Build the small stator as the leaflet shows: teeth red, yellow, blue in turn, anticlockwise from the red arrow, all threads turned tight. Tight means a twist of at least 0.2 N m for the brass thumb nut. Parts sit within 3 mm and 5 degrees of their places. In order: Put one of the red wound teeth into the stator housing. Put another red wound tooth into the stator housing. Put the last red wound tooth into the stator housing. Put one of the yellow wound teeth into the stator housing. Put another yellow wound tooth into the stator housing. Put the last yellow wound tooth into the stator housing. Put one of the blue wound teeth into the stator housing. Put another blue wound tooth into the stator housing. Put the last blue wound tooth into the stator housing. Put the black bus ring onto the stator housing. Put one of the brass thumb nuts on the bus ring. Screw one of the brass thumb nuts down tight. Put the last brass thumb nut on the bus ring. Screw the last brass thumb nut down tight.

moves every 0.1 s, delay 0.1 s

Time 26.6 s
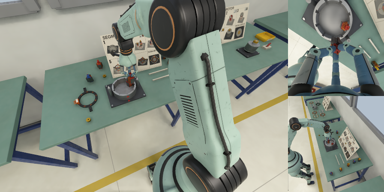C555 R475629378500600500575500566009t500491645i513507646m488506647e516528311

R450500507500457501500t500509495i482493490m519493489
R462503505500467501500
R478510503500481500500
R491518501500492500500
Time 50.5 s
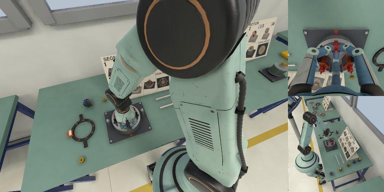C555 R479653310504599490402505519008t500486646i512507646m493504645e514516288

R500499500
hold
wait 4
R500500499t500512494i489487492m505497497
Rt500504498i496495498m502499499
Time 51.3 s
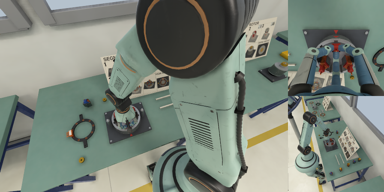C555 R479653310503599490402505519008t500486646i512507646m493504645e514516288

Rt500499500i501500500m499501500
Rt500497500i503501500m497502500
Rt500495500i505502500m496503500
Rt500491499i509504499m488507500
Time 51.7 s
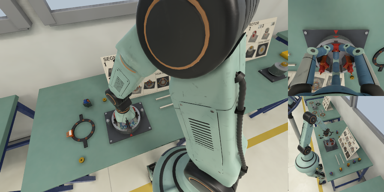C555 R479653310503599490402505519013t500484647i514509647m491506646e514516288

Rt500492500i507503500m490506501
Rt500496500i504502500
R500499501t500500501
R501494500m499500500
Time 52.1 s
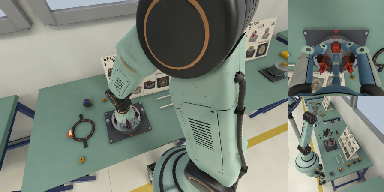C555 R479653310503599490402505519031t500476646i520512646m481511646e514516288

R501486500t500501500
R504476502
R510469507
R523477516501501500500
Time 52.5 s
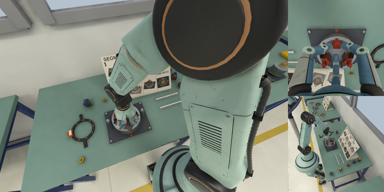C555 R480645310503599490402505519030t500477647i520512646m480511646e519513285

R537489525
R547497532501501500500
R554500535502501500500
R558500536502501499500
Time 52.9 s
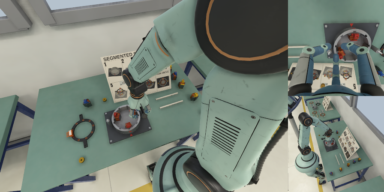C555 R497640322502600492402503520030t500477646i520512646m480511646e529510283

R559500535502501499500
R560500534502501499500
R561501533503501499500
R563501532
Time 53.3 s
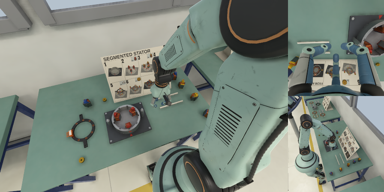C555 R523640337501600494402502522030t500477646i520512646m480511646e537510287

R564500531502501499500
R565500530503501499500
R565501528
R566501527502501499500
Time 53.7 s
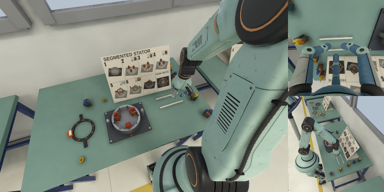C555 R551640350500600497403501523030t500477646i520512646m480511646e545512293

R566504526502501499500
R560512522502501499500
R552518517502501499500
R535517512
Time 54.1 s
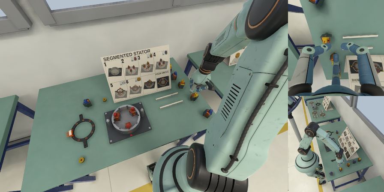C555 R577643360499600499403499525030t500477646i520512646m480511646e556517303

R519513507
R507507503
hold
hold
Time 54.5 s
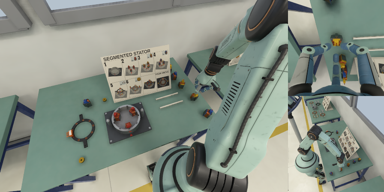C555 R585648363500600500403500525030t500477646i520512646m480511646e562521308

hold
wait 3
R500503499500501500500
R499506499
R499510499
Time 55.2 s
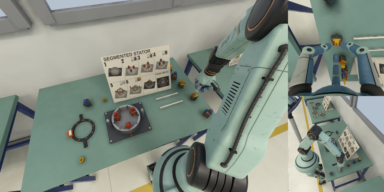C555 R585648363500600500403500525030t500477646i520512646m480511646e562521308

R499514499
R500515499
R500514500
R500511500
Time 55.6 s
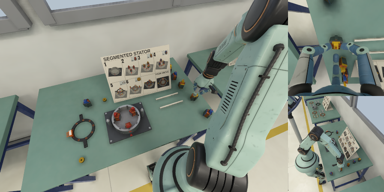C555 R585654363500600500403500526030t500477646i520512646m480511646e563523311

R500507500
hold
hold
hold
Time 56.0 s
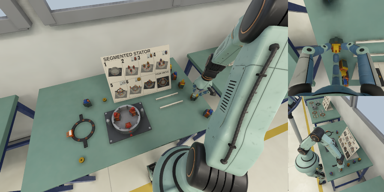C555 R585657363500600500403500526030t500477646i520512646m480511646e564525313

Rt500505500i496498500m504498500
hold
Rt500505500i496498500
Rt500505500i496497500m504498500
Rt500505500i496497500m504498500
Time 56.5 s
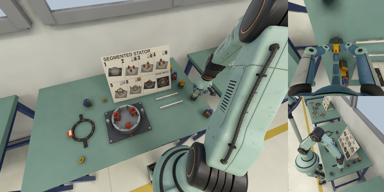C555 R585657363500600500403500526022t500482646i517510647m484510646e564525313

Rt500505500i496497500m504498500
Rt500499500i495498500m504498500
Ri500500499m504497500
Rt500499499i500500499m504497500
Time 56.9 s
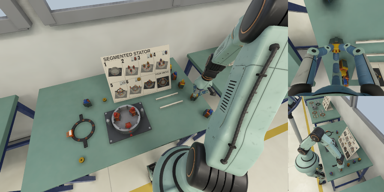C555 R585657363500600500403500526015t500485647i514508647m488507646e564525313

Rt500502500i498498499m501499500
Rt500507497i491495496m506497496
Rt500510496i487492494m509495494
R498497499t500510495i487492493m511494493
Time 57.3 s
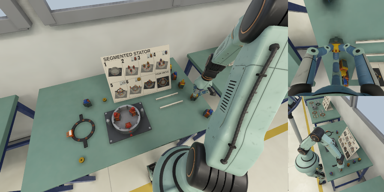C555 R585657363500600500403500526011t500485647i513508647m490506646e564525313

R493492498500499500500t500509496m510494494
R481479494500496500500
R464462489500493500500t500511495i487490492m512494493
R449450483500490500500t500512494i486489491m513493492
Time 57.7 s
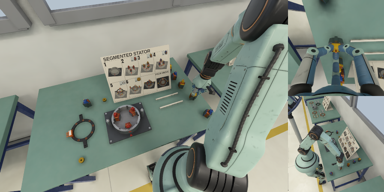C555 R578651360500600500402500522010t500485646i511508646m491505646e561522310

R440445478500488500500t500513493i485489490m514493491
R436451475500486501500
R436464474499486501500m513493492
R436478473499486501500
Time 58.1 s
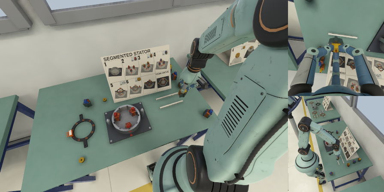C555 R552629351501600501400501503009t500486646i511508646m492505645e548509288

R437490472499486501500
R437497470499486501500t500512494i486487490
R438500469499486501500
R439500468499486502500
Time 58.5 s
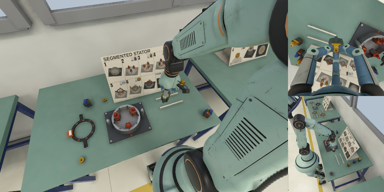C555 R525626339502600501402502482008t500486646i511508646m492505645e543506275

R440499468499486502500
R441499467499487501500
R443500466499487501500
R452505470499488502500
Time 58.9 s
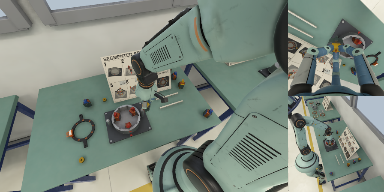C555 R499626324502600501407502462008t500486646i511508646m492504645e540506272

R466512478499491502500i486487490m511494493
R478519487499495501500
R490526494499498501500
R497524499499499501500
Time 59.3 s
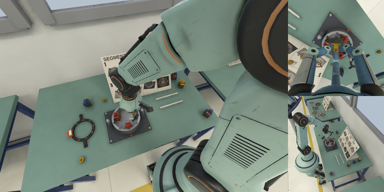C555 R486632316501600501412501452008t500486646i511508646m492504645e533507275

R499516500
R500507500
hold
hold
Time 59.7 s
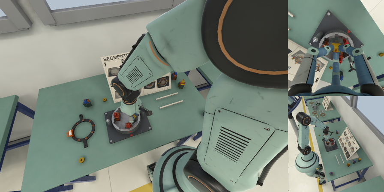C555 R486638316501600500412500452008t500486646i511508646m492504645e528509279

Ri486486490
hold
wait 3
R500500500500499500500
R499502500499498499500
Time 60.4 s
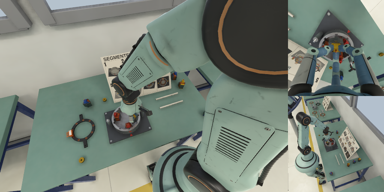C555 R486638316500600500412500452008t500486646i511508646m492504645e528509279

R499504500
R499505500499498499500i486485490m510495494
R500506500
R500506500
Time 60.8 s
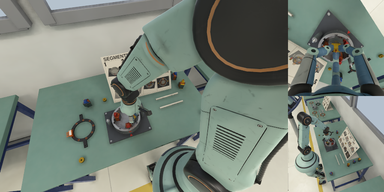C555 R486640316502600498414501449008t500486646i511508646m492504645e527510281

R500505500
R500503500
hold
Rt499513493i486485489
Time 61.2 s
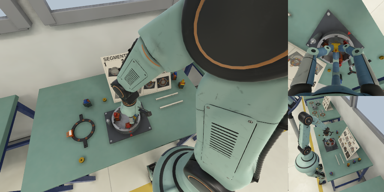C555 R486643316502600498414501449009t500486646i511507646m492504645e525511282

hold
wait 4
R500499500500501500500
R500500500499502500500
Rt499514493i486484489m509495495
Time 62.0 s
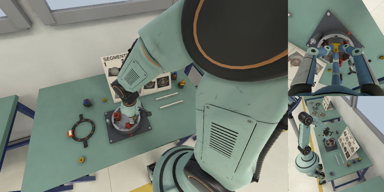C555 R486643316502600498414501450009t500486646i511507646m492504645e525511282

R500501500
R500501500
R500502499
R500503500
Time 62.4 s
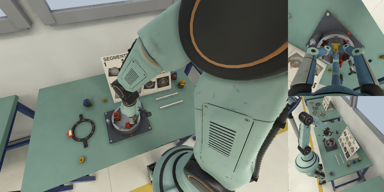C555 R486644316502600497413500451009t500486646i511507646m492504645e524511283

R500504500
R500504500
R500504500
R500504500
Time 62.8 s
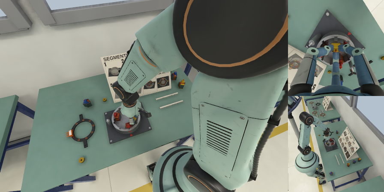C555 R486645316502600497413500451009t500486646i511507646m492504645e523512284

R500505500
R500505500
R501504500
R501504499
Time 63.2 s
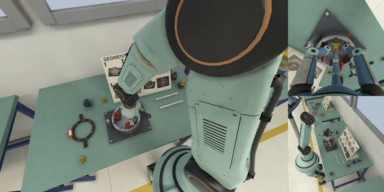C555 R486648316502600497413500451009t500486646i511507646m492504645e522513285

R500505499t499514493i486484488m508496496
R500505500
R500504500
R500504500
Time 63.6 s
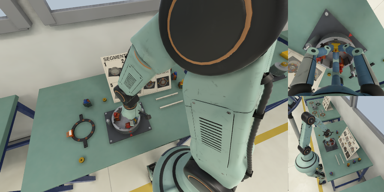C555 R486650316502600497413500451009t500486646i511507646m492504646e520514287

R500505500
R500505500
R500504500
R500503500
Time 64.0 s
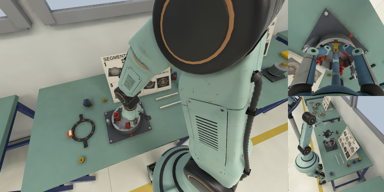C555 R486653316502600497413500451009t500486646i511507646m492504646e519515288

R500499500
hold
hold
hold
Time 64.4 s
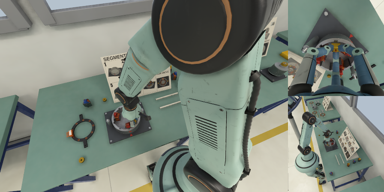C555 R486653316502600497413500451008t500486646i511507646m492504646e518515288

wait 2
R500500500t499511495i489487492m506497497
Rt500504498i496495498m502499499
Rt500499500i501501500m499501500
Rt500497500i503501500m497502500
Rt500495500i504502500m495503500
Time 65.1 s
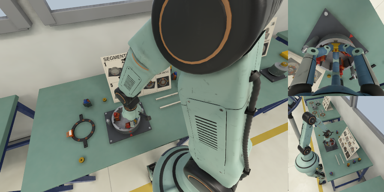C555 R486653316502600497413500451010t500484647i512508647m491505646e518515288

Rt500491499i508504499m489506500
Rt500494500i507504500
Rt500497500i504502500m493504501
R500499500
